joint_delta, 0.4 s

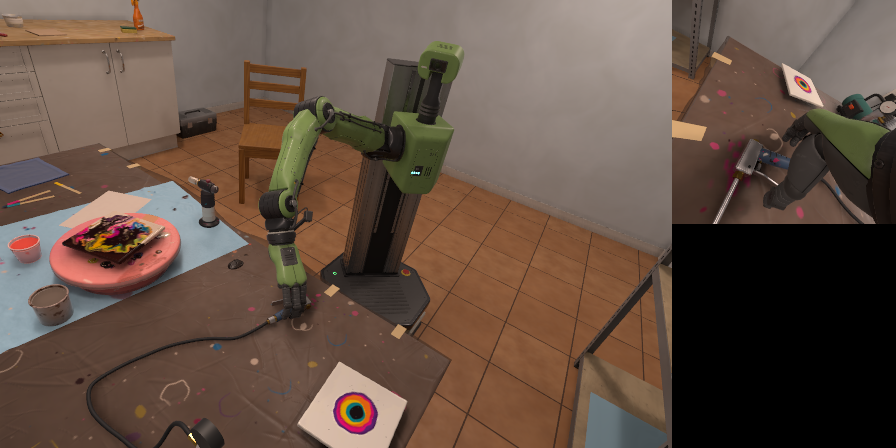R joints -49 134 68 31 116, 594 -481 791, -1 -8 -100, 95 31 -3, 80, tips 15 -1 124, 21 94 126, 4 94 125, -13 94 121. Torso joints 444. Camera 1203 -559 1431, -80 21 -56, 16 98 14

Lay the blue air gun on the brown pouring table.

R482501518452531500t500500500i500500500m500500500r500499500
